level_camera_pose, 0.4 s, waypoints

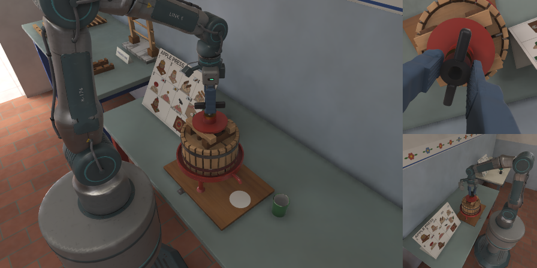R 15 573 800, 0 100 0, -3 0 100, 35. Base. Camera 904, -1 66 75, 100 2 0
R504643450500600500497500600035 B500500500

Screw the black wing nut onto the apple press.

R503643450500600500497500600075
